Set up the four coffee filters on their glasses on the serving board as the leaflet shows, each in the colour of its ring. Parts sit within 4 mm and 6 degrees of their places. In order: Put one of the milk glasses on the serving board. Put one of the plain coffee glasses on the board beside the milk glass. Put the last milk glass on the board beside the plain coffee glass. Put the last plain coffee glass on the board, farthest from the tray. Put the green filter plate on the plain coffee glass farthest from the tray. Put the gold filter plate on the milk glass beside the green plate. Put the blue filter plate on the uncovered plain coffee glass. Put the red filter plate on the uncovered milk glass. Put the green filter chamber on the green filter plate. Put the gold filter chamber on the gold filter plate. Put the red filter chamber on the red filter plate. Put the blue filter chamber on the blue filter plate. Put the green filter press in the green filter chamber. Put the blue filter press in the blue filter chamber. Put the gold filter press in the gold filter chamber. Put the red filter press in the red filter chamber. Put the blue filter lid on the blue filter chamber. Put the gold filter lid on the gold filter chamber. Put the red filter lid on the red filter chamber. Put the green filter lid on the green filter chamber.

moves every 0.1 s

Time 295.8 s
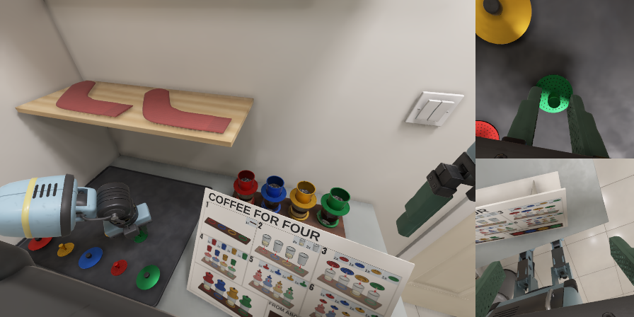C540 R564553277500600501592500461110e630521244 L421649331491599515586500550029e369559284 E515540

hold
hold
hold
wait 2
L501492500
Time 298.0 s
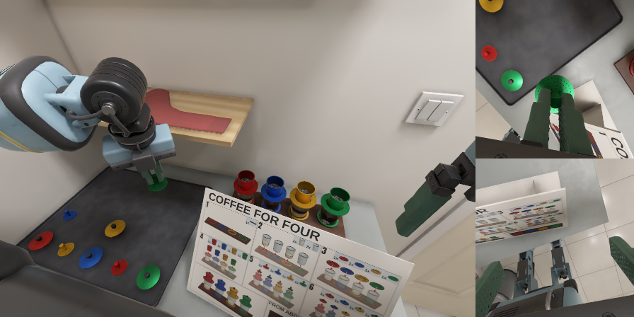C540 R564553277500600501592500461110e630521244 L456577326493599516591500541011e385540303 E515540

L510478498e509481505
L505489499e503488501
hold
L500500500
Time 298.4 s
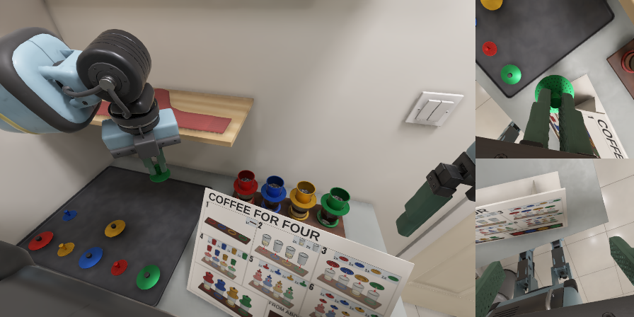C540 R564553277500600501592500461110e630521244 L458571326493598516591500541011e388534305 E515540

hold
hold
hold
B499498495
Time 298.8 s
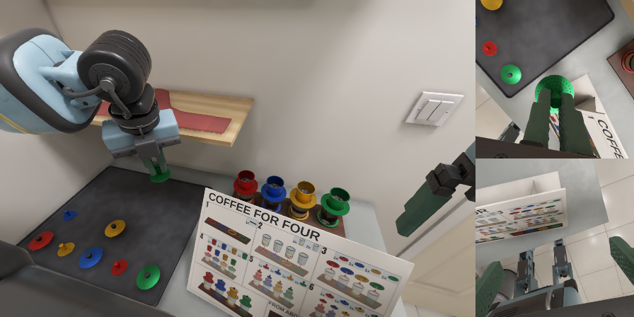C540 R564553277500600501592500461110e630521244 L458572326493599516591500541011e388534305 E515540

B497494482
B495489464
B493486450
B491483442
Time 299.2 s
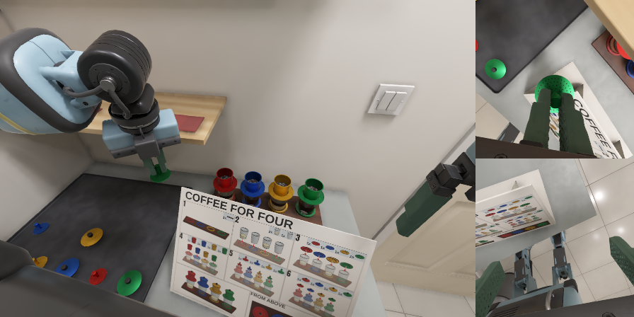C540 R564553277500600501592500460110e629521248 L458572326493599515591500541011e385534303 E515540

B491483442
B492485450
B494490464
B497495482
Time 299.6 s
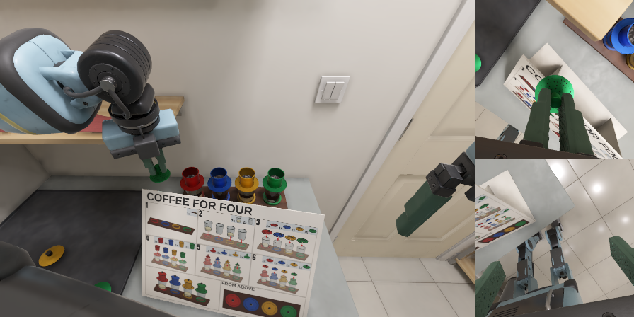C540 R564553277500600501592501461110e629521246 L458571326492598516591501541011e386534305 E515540

hold
hold
hold
hold
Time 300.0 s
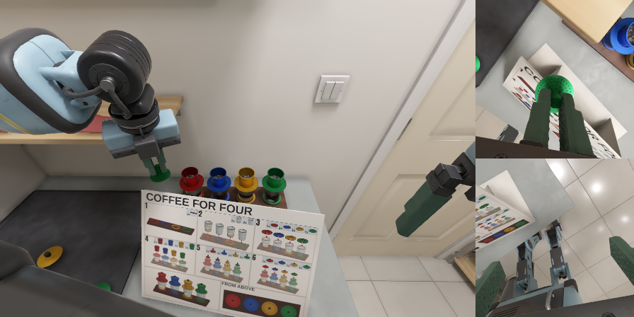C540 R564553277500600501592500461110e631521244 L458572326493599516591500541011e388534304 E515540

hold
hold
hold
L507503506500501500500
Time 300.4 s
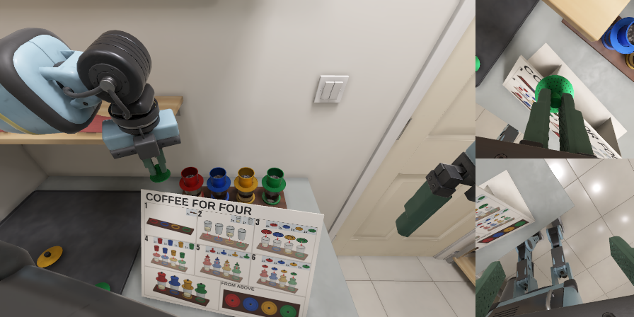C540 R564553277500600501592500461110e631521244 L459572326493598516591500541011e388534305 E515540

L516506512500502500500
L527509519500503500500
L534511524500503500500
L538513527501503500500
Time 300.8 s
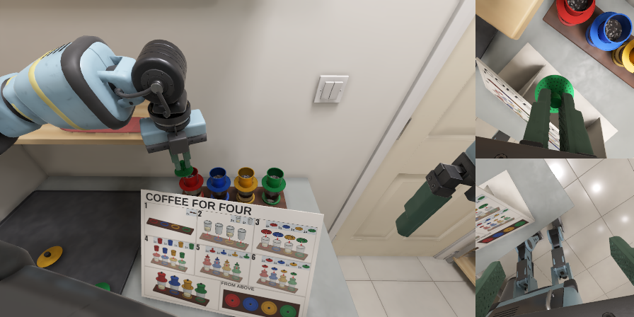C540 R564553277500600501592500461110e630521244 L469575333493599515593501538011e398535312 E515540

L539514528501503499500
L539515527500503499500
L539514527501503500500
L539514527501502500500
